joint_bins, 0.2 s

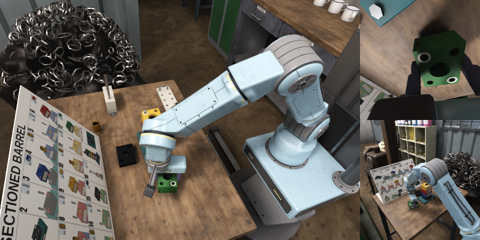R joints -15 37 -20 96 1 57 80, 597 8 37, 1 0 -100, -95 31 -1, 56. Torso joints 397. Base. Camera 702 363 667, -29 -64 -72, -93 35 7

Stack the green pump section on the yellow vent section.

131 117 127 120 115 148 115 163 128 128 128 128
